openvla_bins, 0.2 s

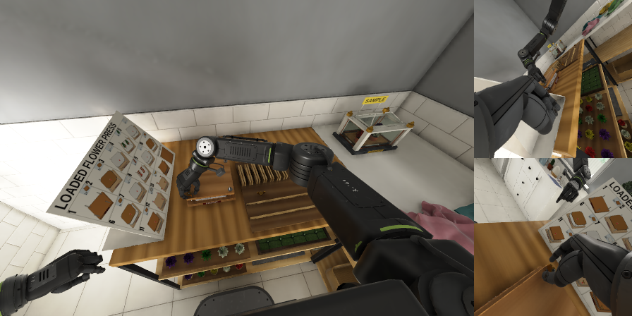R -168 132 572, -6 72 69, -82 36 -45, 11, tips 13 22 104, 13 57 105, 6 36 61, -8 34 54, -18 32 49. L -350 286 404, 30 46 84, -71 69 -13, 0, tips 17 -37 68, 15 -40 104, 5 -37 63, -9 -34 56, -19 -33 51. Base. Head -10 46. Camera 1397, 0 -70 -72

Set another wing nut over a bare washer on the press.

128 128 128 128 128 128 31 128 130 128 128 127 128 128 128 129 128 127 129 128 128 129 128 128 128 128 128 128 2 128 128 128 128 128 128 128 128 128 128 128 128 128 128 128 128 128 128 128 128
